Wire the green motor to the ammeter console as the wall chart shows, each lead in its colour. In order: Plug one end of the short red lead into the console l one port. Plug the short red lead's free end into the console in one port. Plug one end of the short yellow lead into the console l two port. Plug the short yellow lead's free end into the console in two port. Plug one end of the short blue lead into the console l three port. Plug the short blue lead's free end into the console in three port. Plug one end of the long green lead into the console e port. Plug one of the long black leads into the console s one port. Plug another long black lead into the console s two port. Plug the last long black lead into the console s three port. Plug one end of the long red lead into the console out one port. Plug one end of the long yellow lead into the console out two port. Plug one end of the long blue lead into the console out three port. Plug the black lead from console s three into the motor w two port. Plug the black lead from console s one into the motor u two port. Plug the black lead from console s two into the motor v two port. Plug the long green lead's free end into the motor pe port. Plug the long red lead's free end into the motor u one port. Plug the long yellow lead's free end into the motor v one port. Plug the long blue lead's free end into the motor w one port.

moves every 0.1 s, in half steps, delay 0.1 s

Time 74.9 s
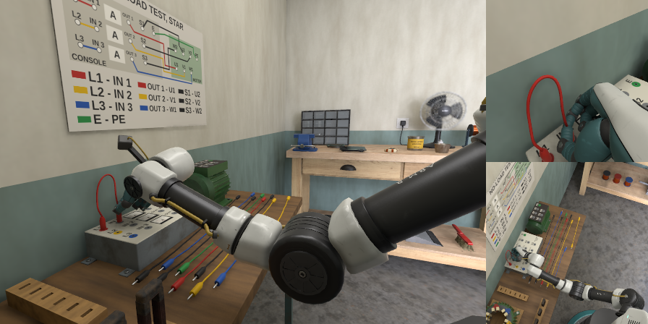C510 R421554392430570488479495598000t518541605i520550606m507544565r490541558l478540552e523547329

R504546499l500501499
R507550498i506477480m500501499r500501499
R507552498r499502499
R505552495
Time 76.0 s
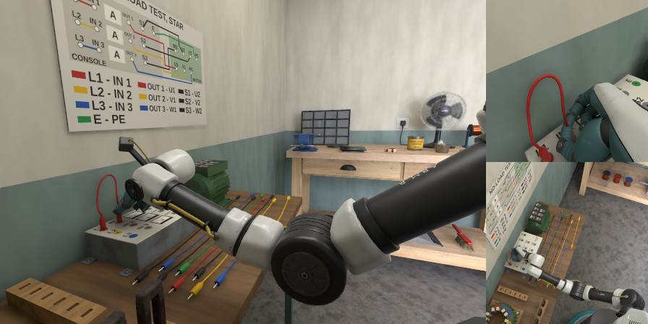C510 R421554392430570488479495598000t519541604i520550605m507545563r490543556l478542551e523547329

R512500501t498490504i498513503m500499509r500497508l500498505
R521492505t498487504i497515503m500499507
R532486506t498487504i497514503r500499505l501500502
R539474508502496500500t499496500i498506501l501500502
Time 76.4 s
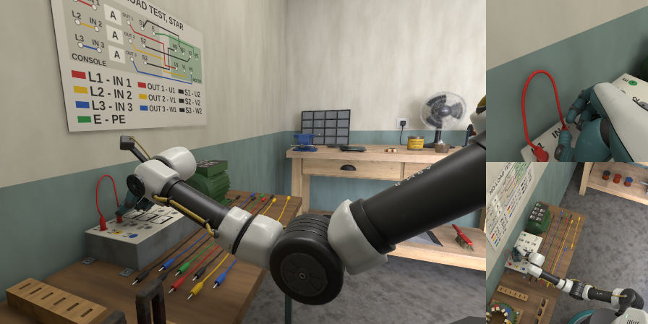C510 R424555393432572487479497598007t518531607i518563607m507544573r490540564l478539556e524548330

R546472507502490499500t500501499i500499500
R562482515503482497500l500500502
R579494524505474495500
R593506531508466494500
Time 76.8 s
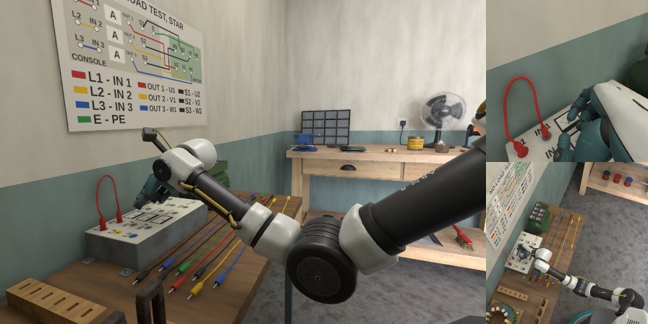C510 R435551395434573483470496595009t518530607i518564608m507544574r490540566l478539558e531551335

R597510532508462492500i500499500l501500501
R601514533508460492500
R599512533508460492500
R601514531506460491500
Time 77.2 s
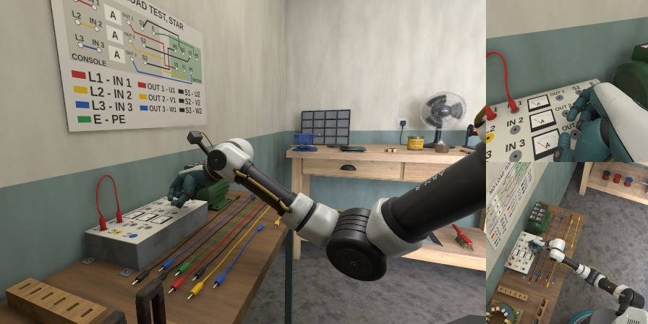C510 R455554402444578471446492584008t518531607i518563608m507544574r490540566l479539559e552554350

R601512531506460491500
R603516534508460492500
R600514535508460494500
R601516533506460491500
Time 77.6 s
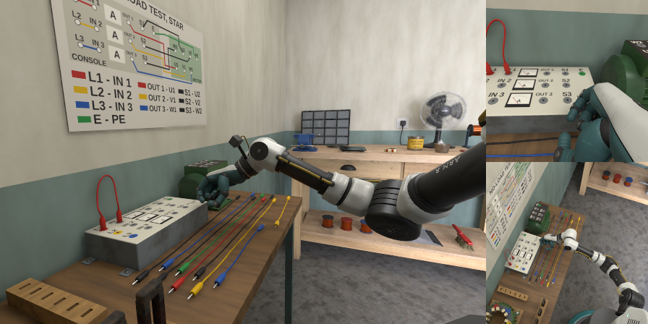C510 R476558409459583462425492565008t518530607i518563608m507544574r490540566l479539559e577546366

R601514533506460491500
R601514531506462491500
R600512531508462494500
R600512531508460494500
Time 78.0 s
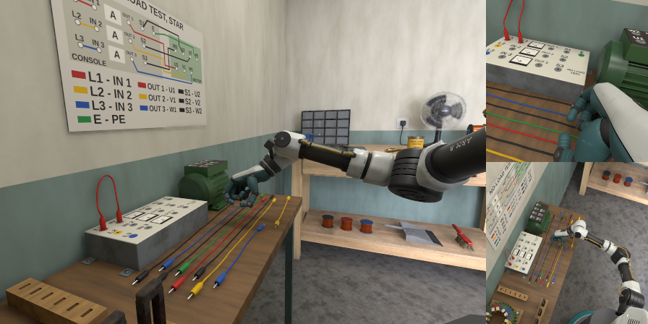C510 R497562416475587457409494542008t518530607i518563608m507544574r490540566l479539559e593530375

R600512531508460492500
R596512530508462492500
R590512527508464492500
R570508517505472495500
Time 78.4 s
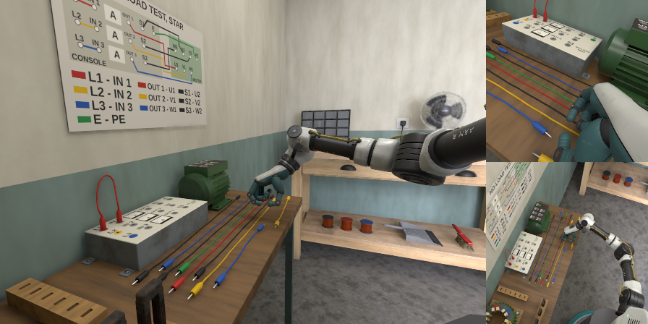C510 R520565424493591458401498513008t518530607i518563608m507544574r490540566l479539559e595521378

R547504510503480497500
R524502502
R509498498
hold
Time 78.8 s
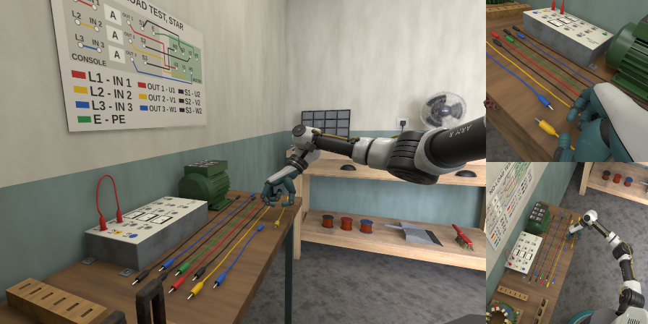C510 R526567426497591459400499504008t518530607i518563608m507544574r490540566l479539559e594521379

hold
hold
R499504489
R498512483502500499500
R496524474
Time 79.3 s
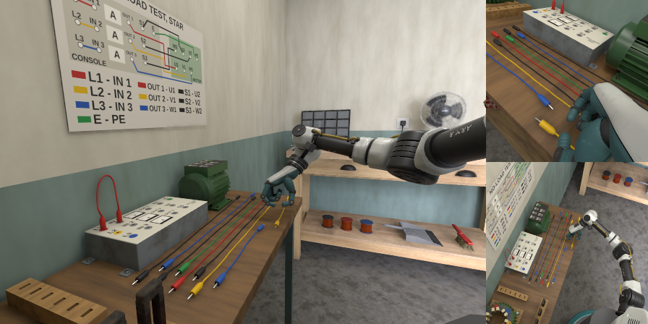C510 R526568425498591459400499504008t518530607i518563608m507544574r490540566l479539560e595521378

R494530468
R493532469
R495528478
R499524487
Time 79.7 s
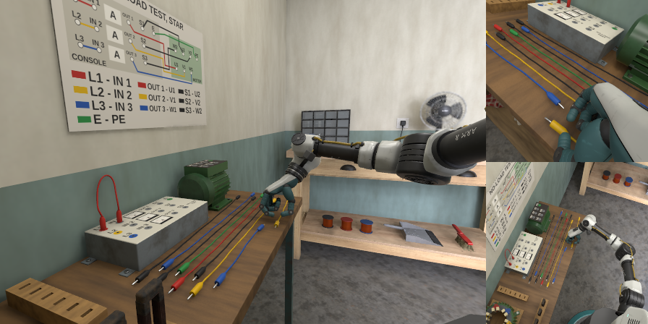C510 R524574420498591460400500504008t518530607i518563608m507544574r490540566l479539560e598523377

R500522494
R500516498
R500510498t500505500i501495500
R503508497502500499500t499505500
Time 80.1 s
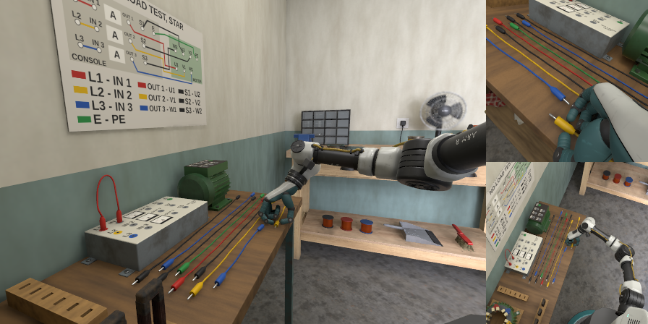C510 R524578419498591460400500504008t518530606i518563607m507544574r490540566l479539560e597525377

R503510497
Ri500496501
Ri500496501
Rt499500499i500498499
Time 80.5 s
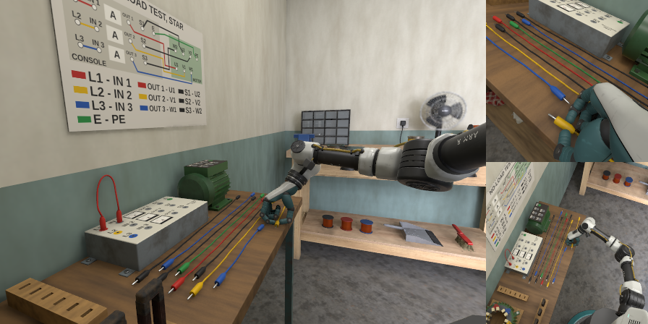C510 R524578419498592461400500504002t519534606i519559607m507544574r490540566l479539560e597525376

Rt500504497i501495497m500500497r500500497l500500497
Rt500508496i501493496
Rm500500497l501500497
Rt500508498i501492498m500500497r500500497l501501498
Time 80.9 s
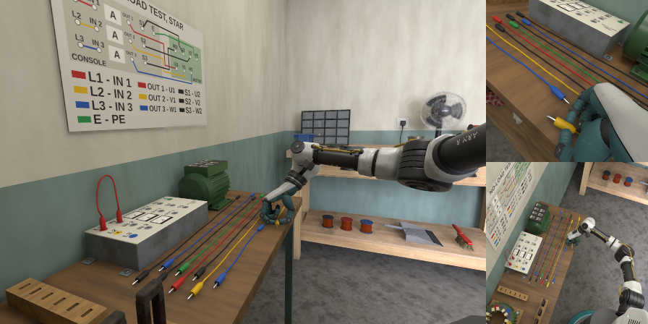C510 R524578419498592461400500504000t519535604i519557605m507544571r490540563l478539557e597525376

R503506497m500500497l501501498
R503502497t501512495i502488495m500500497r500500497l500500498
R503498495t502516492i503485492m500500497r500501497l500500498
R501486494t502516491i503484490m500500497l500500498
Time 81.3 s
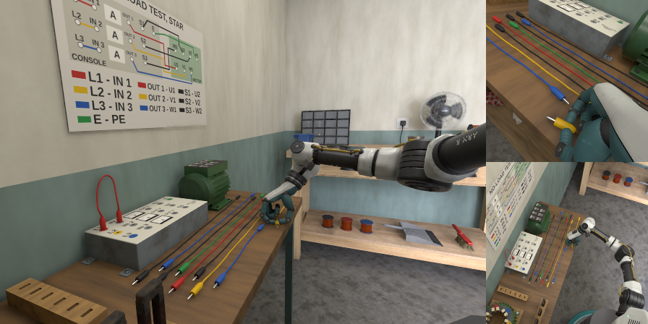C510 R524578419498592461400500504000t518536605i521556607m507544568r490540560l479540554e597525377

R495468495502500500500t502518490i502482489m500500497r500501497l500501498
R481446495510496502500t502516491i503484490m500500497l500501498
R464430495519492505500t502512495i503488494r500501498l500501498
R448422495527490507500t501508497i501492496m500501498r500501498l500501498
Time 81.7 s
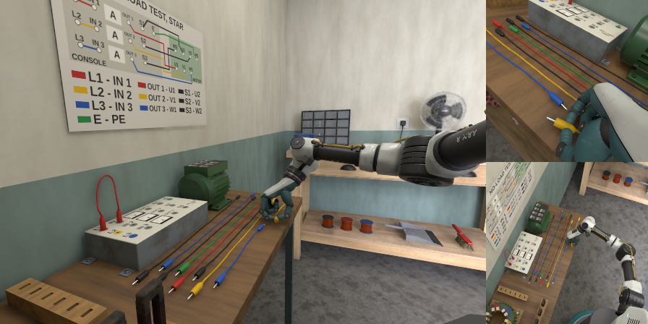C510 R522573419498593463400500503000t518536605i519556607m507544564r490541557l478541552e599522377

R435418496531490508500
R427414494533488508500m500501499r500501499
R424414491535488509500r500502500
R427414488535488507500
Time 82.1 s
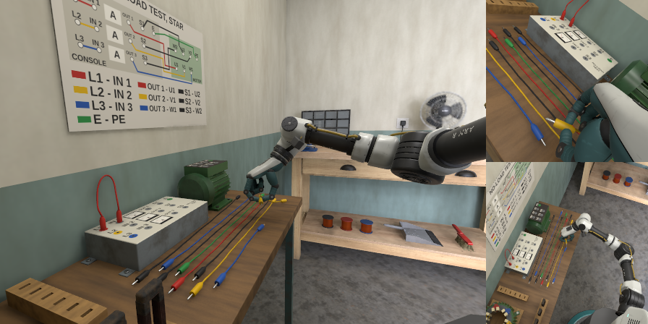C510 R510558420496598482400495495000t518535606i519556608m507545562r490542556l478542550e594522378

R427414486533488506500
R428412484531488508500
R430414483529488507500
R435414480529490507500
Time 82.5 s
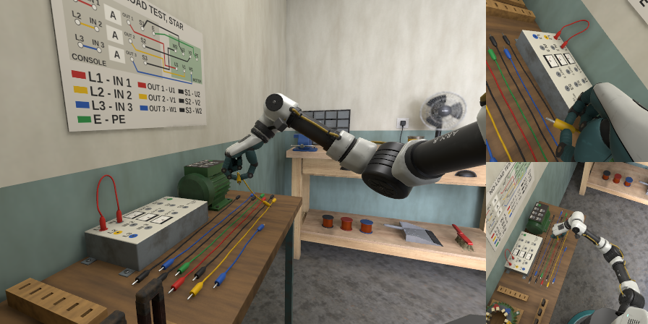C510 R494541419491599505401492485000t517535606i519556608m507545562r490543556l478542550e578528377

R442416477527492507500
R448424477523492506500
R453434480520492503500
R451444482520494503500
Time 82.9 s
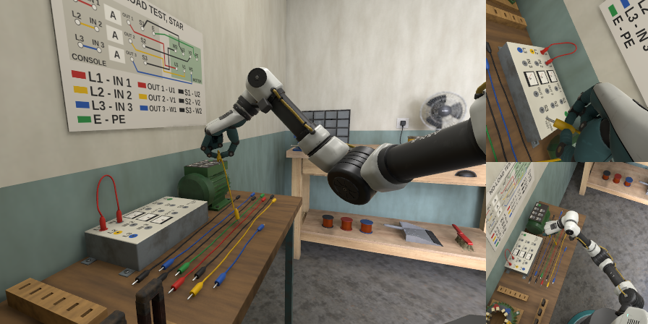C510 R481524415486596523403491477000t517535606i519556608m507545562r490543556l478542550e559529373

R448454485517494504500
R445464488517494504500
R442472492517494504500
R443486490517494504500
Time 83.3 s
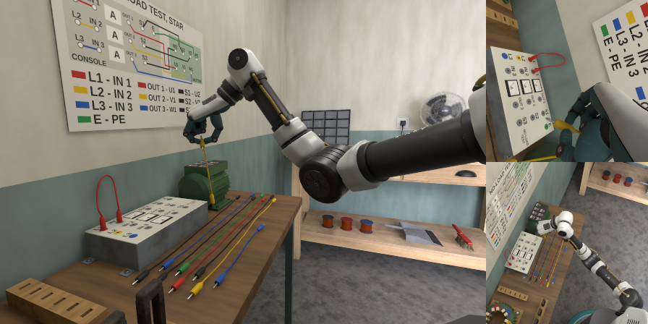C510 R470515414482592534404492472000t517535606i519556608m507545562r490543556l478542550e542526368

R446506485517494504500
R453528474517494504500t503509496
R458548461519494505500
R460560445519492505500
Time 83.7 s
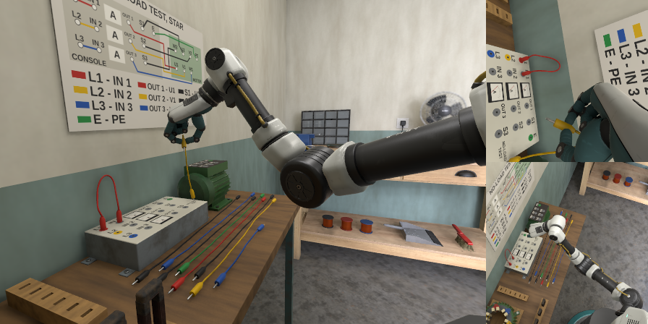C510 R458517410478586545406494466000t518535606i519556608m507545562r490543556l478542550e532530358

R459568434522492503500
R454570427521492505500
R450570426521492505500
R443568430519494505500
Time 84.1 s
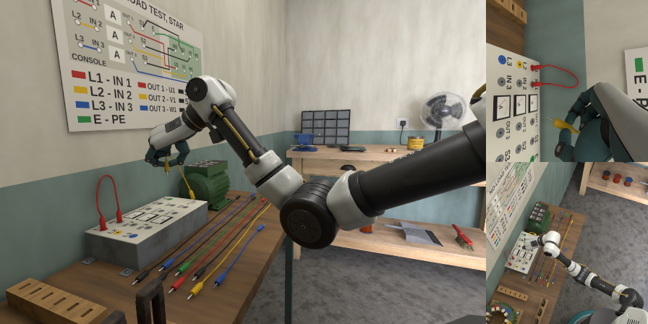C510 R450530400473579555408496461000t519535606i519556608m507545562r490543556l478542550e531541348

R437564437519494505500
R430562443517494504500
R428556451516494502500
R437542462514496503500t501511495i502490494l500500501
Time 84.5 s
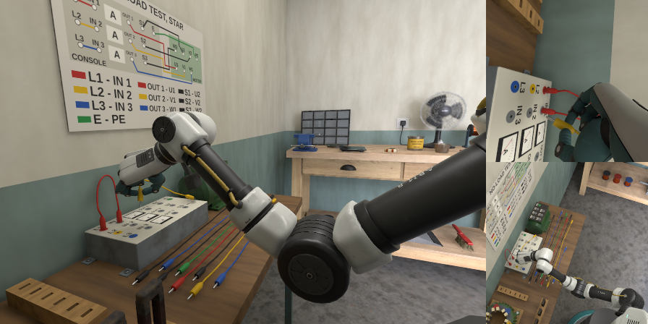C510 R436544387468571563410499456000t519535606i519556608m507545562r490543556l478542550e526550330

R453528474510496502500t501513494i502488493
R475514485506498501500t502514492i503487491
R491502494t501510495i501490494l501500500
R499498496t502508496i499491494
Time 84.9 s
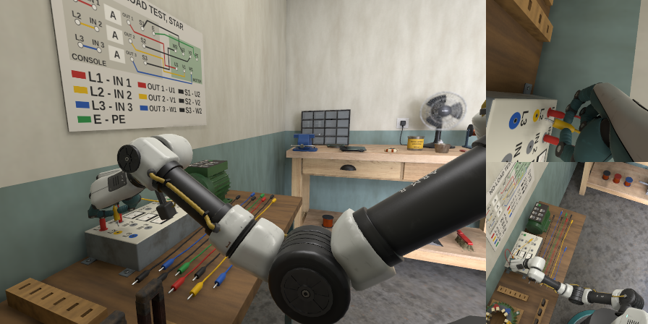C510 R426551382466566567411501454000t518536606i521556608m507545562r490544556l478542551e522549323

Ri502492495
hold
hold
hold
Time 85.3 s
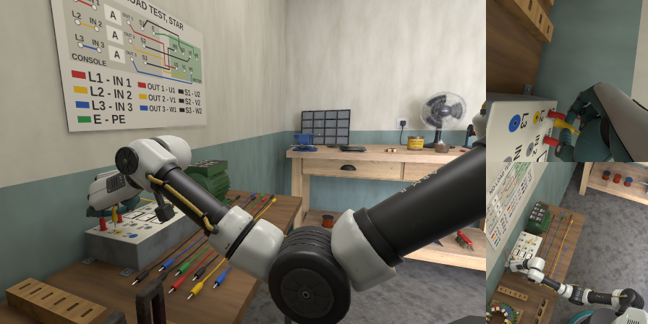C510 R426551382466565567411501454000t519536606i520556608m507545562r490544556l478542551e522549323

R501498502
R500502506498500501500
R500506508496500501500
R500506508
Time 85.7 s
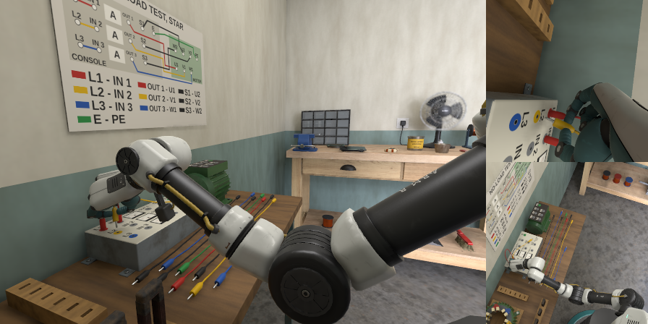C510 R426551383465566567411500454000t519536606i520556608m507545562r490544556l478542551e522549323

R499506504
R500508500
R501508496
R503506497
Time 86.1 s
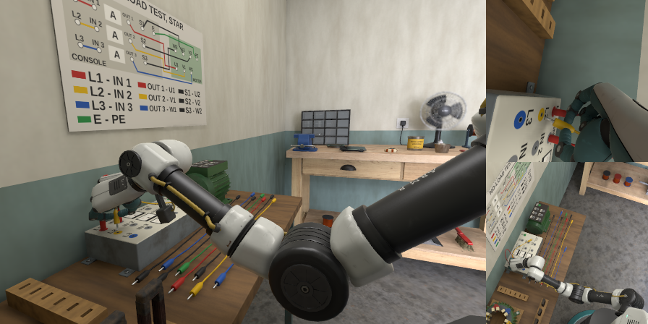C510 R425554384465567566411500454000t519536606i520556608m507545562r490544556l478542551e523549324

R503502495
R506502493t502509496i500491495
R506502491t503511495i501489493
R507502489t503513493i502487492
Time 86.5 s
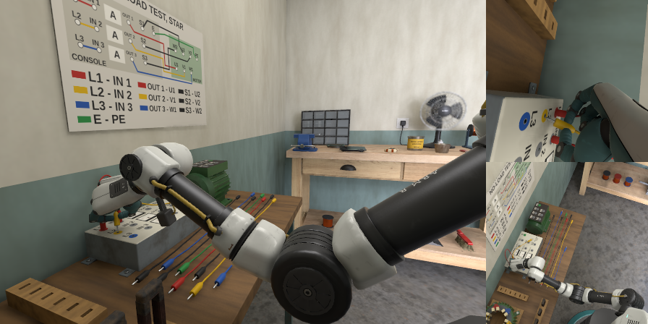C510 R426554384465566566411499454000t518536606i519556607m507545562r490544556l478542551e523550324

R505502489t503515492i503486491
R505504489502500500500t503517491i503484490
R507498489518500511500t503516491i503485490
R508498485534500519500t503516491i503484489
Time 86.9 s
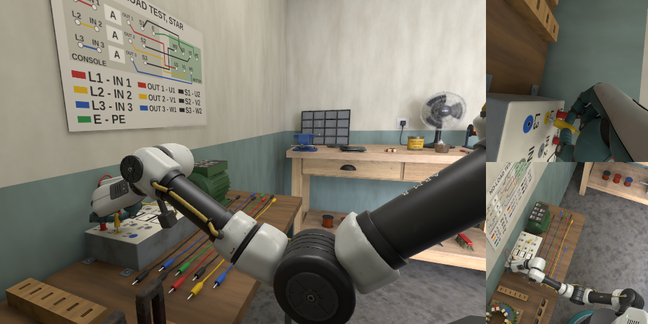C510 R426555382465566567411499454000t518536606i519556607m507545562r490544556l478542551e524551323

R508500483544500521500t503518489i503482487
R508502483542500521500
R505502489530500514500
R503502495
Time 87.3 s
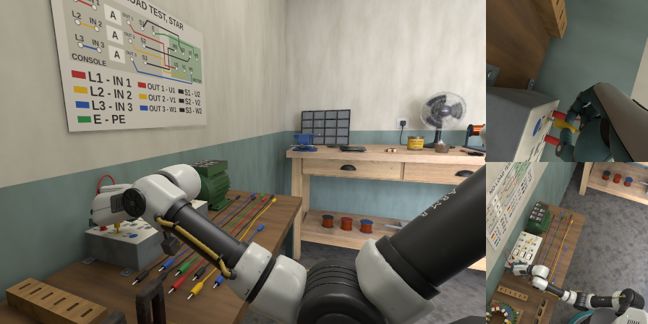C510 R427554381458542581411499454000t518536606i519556608m507545562r490544556l478542551e530559314

hold
hold
hold
hold
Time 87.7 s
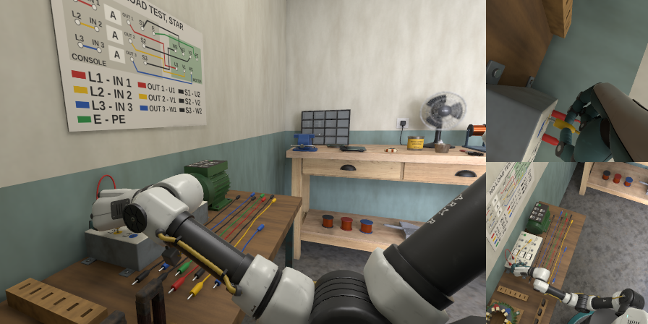C510 R427554380457536583411499454000t518536606i519556608m507545562r490544556l478542551e531560312

hold
R501506496t505524484i505478482m500500501
R501512494t505525483i506477481
R501518494t505526482i506476480
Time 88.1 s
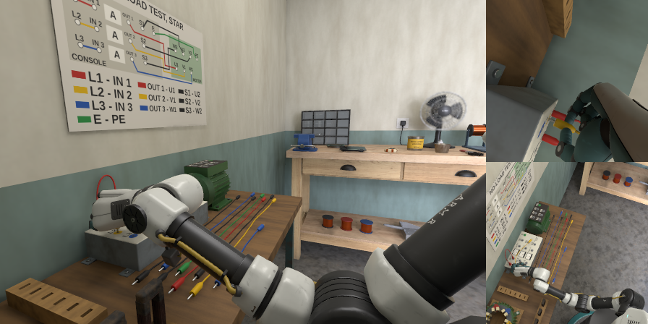C510 R427554380457536583411499454000t518536606i519556608m507545563r490544556l478542551e532560312

R501520494t504521487i505480486
R501514494t501507496i501492496
R503508495t500499500i500501500
R503502497t501496501i500503500
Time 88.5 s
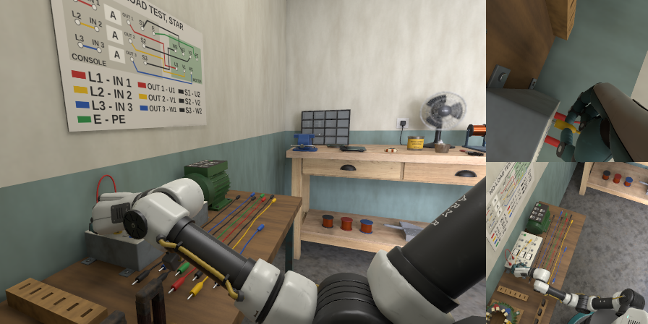C510 R428555379457536583411499454000t517536606i518557608m507545563r490544556l478542551e532561312

R502494499498500500500t501496502i500503500
R500478500491500496500t501497501
R502468500483500492500t500499499
R502464500478500488500t500501499i500502500m500499505r500498503l500498504
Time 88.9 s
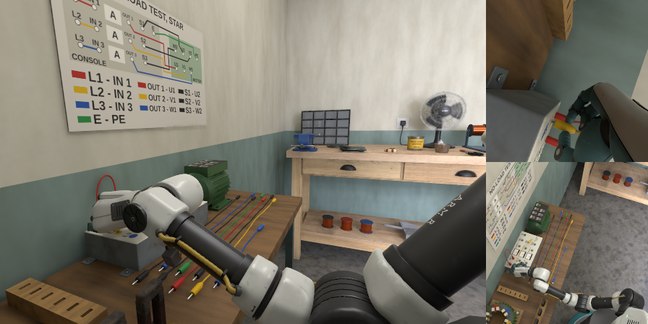C510 R428554380458540581411499454005t518532607i518559608m507545563r490544556l478542551e532560312

R502466500478500488500t499505500i500495500m499499511r500497510l501497509
R500474500485500492500
R500486498t500504500
R502494499i501495500m500500502
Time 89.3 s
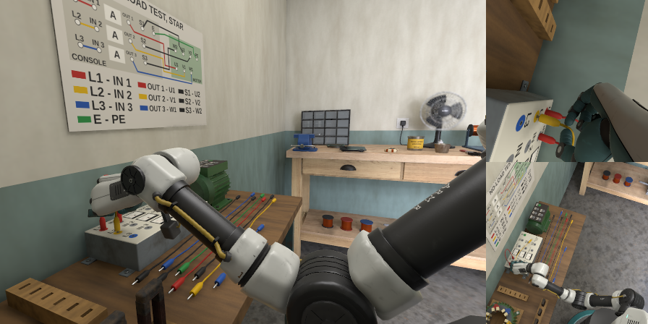C510 R428550380461553575411500454000t517537607i519555608m506544573r490540565l479539559e527555317

R502492499t501502500i501495499
R500494498t500502500i501495499
R500498498t500504500i501495498
R500506498t500504500i501495498
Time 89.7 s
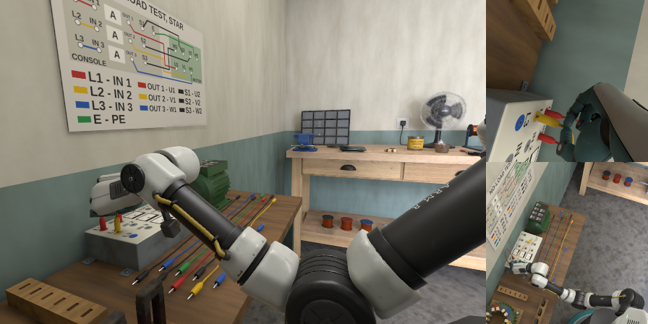C510 R428549380461553575411500454000t518538607i519553609m506543574r490541566l479539560e527555317

R502512499t500505499i500499499
R500520498t500505496i500494496
R499530498t502516489i503484488m500500497r500500498l500500498
R496536499t504524481i506476480r500500497l500500497
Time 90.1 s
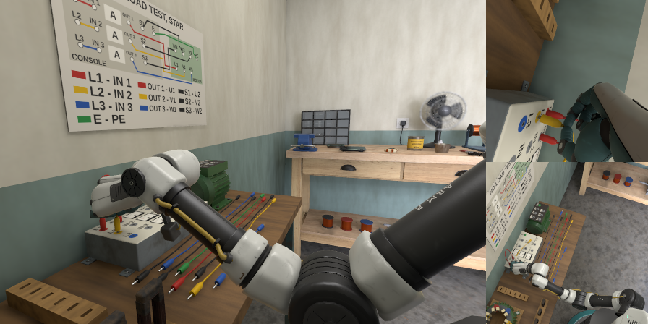C510 R428551380460552576411499454000t517540606i519552608m506543573r490541565l479539559e527556317

R496542499t505526479i507475478m500500497l501500497
R496546499m500500497r500500497l501501497
R496546501t505525481i506476480m500500497r500500497
R498550501m500500497l500500498
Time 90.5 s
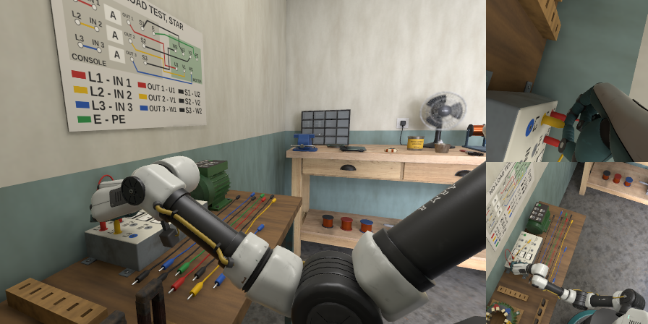C510 R427553380460551576411498454000t517542604i519551606m506544570r490541562l479540556e528556317

R502552500m500500497r500500497l500500498
R502554499m500500497l500500498
R501554496m500500497r500501497l500501498
Rm500500497l500501498
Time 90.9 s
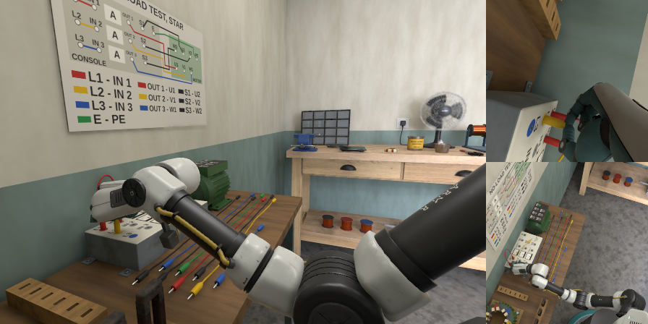C510 R427553381459550576411497454000t517542604i519552606m506544566r491541559l479540553e528556317

Rm500501498
Rm500501498r499501498l500501499
Rl500501499
Rr499501499
R500548498t505521485i505478483m500500501r500501500
R500538498t503510494i502490493m500498503r500499504l500500502
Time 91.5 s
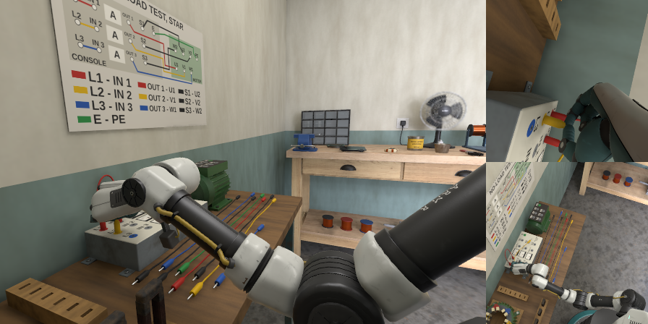C510 R427553381459551576411497454000t517542604i519552606m506545563r490542556l478542551e528556317

R501524496t501495501i499506500m500499506r500498508l501497505
R501506494t501489503i498511501m500499510l501498505
R505492487t502486504i498513502r500500503l500499503
R509482480t504489503i499509502r500500502l500500502
